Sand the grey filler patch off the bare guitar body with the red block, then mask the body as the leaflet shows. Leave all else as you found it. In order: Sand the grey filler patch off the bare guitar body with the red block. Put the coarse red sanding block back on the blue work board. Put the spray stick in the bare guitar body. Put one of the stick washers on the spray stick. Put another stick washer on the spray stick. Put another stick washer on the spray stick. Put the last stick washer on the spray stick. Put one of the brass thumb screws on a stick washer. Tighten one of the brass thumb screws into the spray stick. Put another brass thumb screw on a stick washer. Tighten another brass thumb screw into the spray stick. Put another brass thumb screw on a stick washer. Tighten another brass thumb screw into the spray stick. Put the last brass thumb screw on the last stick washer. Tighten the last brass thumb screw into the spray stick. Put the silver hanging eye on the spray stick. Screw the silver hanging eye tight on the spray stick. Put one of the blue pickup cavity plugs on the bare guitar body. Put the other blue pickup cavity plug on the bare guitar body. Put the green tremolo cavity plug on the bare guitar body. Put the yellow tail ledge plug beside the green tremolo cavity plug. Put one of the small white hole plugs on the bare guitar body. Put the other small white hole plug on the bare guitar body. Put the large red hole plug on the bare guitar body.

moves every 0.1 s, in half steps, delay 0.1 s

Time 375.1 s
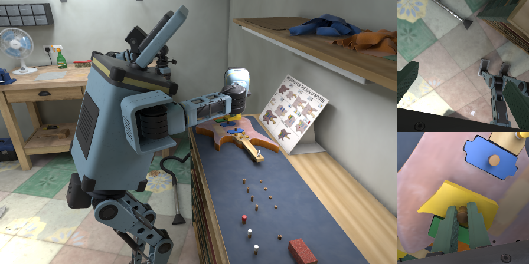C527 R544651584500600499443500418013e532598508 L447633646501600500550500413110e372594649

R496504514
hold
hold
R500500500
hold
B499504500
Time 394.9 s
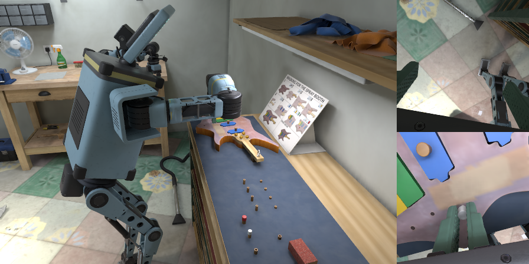C527 R517657580500600499507499400011e528601503 L431633665501600500550500413110e356594667

R488500550502496500500
R492502530
R498500514500498500500
R500500504
hold
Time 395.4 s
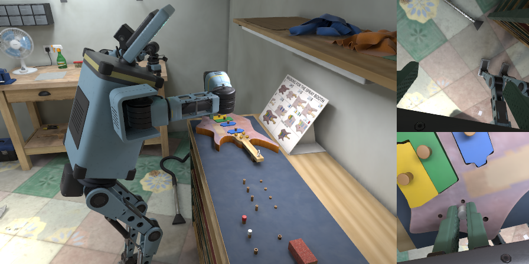C527 R515657590500600500509500400011e524601515 L431633665501600500550500413110e356594667

hold
R500506500
R498514500
R498518500
R500518500
R500514500
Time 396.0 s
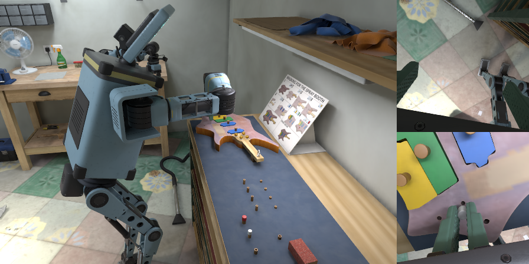C527 R515659590500600500510500400011e524603515 L431633665501600500550500413110e356594667

R500512500
R500512500
R500516500
R500520500
R500522500
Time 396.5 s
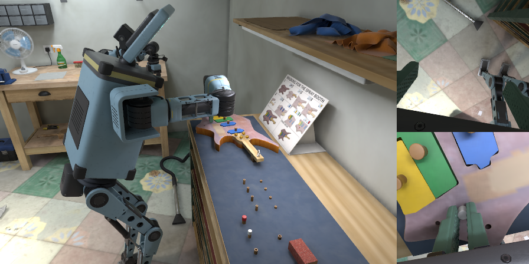C527 R515663590500600500510500400011e524604515 L431633665501600500550500413110e356594667

R500524500
R500526500
R500530500
R500536500500500500500
hold
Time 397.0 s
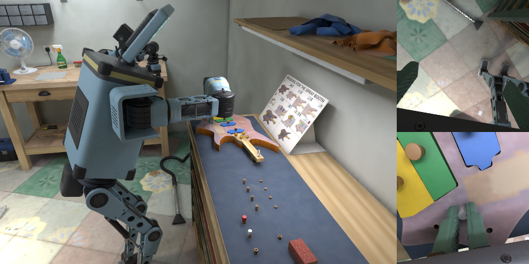C527 R515665590500600500510500400012e523606515 L431633664501600500550500413110e356594667

hold
R500522500
R500510500
R500502500
R500498500
R500496500
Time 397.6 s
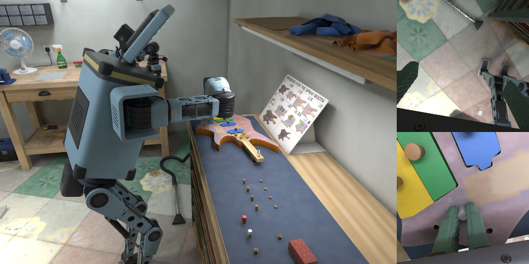C527 R515665590500600500510500400011e524606515 L431633665501600500550500413110e356594667

hold
hold
R500500500
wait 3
R500500500500500500510
R500500500500500500509
